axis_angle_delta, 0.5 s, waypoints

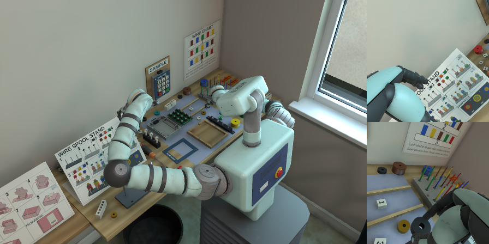R 571 -386 96, 27 15 -95, 50 -87 0, 16, tips 13 19 104, 13 57 105, 5 38 53. L 485 217 407, 0 0 -100, -100 0 0, 81, tips 13 10 103, 18 -89 104, 3 -90 105. Base. Camera -461 890 1441, 51 -54 -67, -72 -69 0

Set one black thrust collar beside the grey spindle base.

right position: 0.0 0.0 0.0; rotation: 0.44 0.78 0.45 0.1; gripper: 0.1; thumb: 0.1 0.5 -0.1; index: 0.0 -0.5 -0.1; middle: 0.0 -0.1 0.3
left position: -0.1 0.0 0.0
base: 0.5 -0.1 1.7
